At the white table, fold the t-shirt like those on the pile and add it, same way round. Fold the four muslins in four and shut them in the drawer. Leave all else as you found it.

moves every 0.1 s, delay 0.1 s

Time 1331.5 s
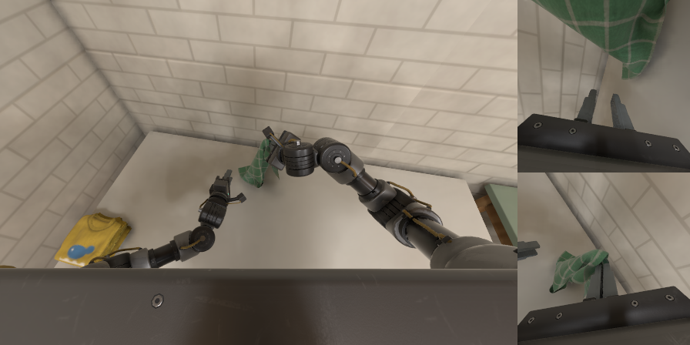C557 R516630366476559577552441562002e593622299 L474672359514534593495594467027e412639261 E500557

R498465496508502501500e486506499
R498464496507502500500
R498464497506501500500
R499465496505501500500
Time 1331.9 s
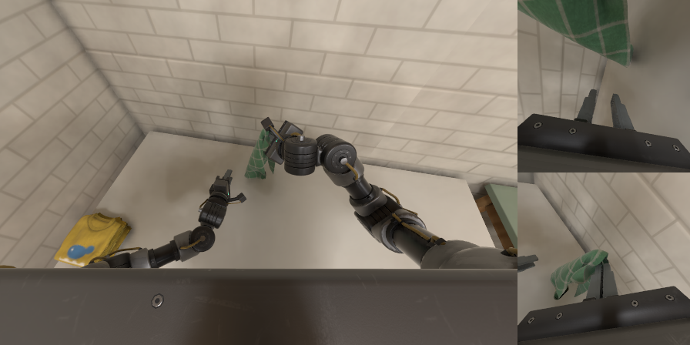C557 R515617364477552582553436556002e585626296 L474672359514534593495594467027e412639261 E500557

R500464496505502500500
R500465496505502500500
R500465497505502500500
R499468498505501500500 L500500500
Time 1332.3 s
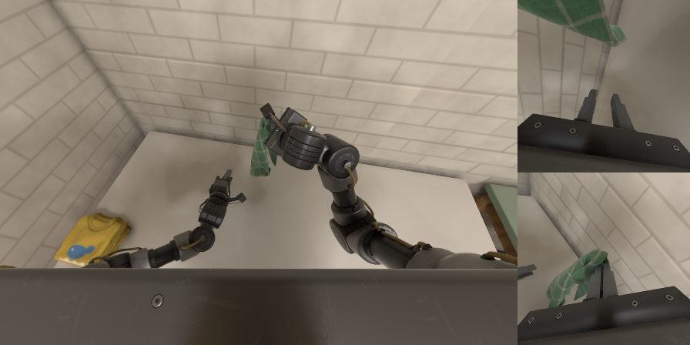C557 R515601363479546586554432550002e566631290 L474672359514534593495594467027e412639261 E500557

R499470498505501500500
R499475498504501500500
R499482498
R500490499
